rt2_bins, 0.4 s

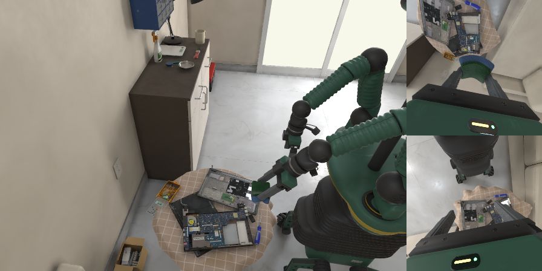R 380 -39 844, 0 0 -100, 0 100 0, 110. L 510 244 935, 56 1 -83, -2 100 0, 63. Base. Camera 618 888 1742, 13 -74 -66, -99 -17 0

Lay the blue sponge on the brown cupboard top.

0 128 129 128 128 128 128 0 128 130 127 128 128 128 112 129 100 128
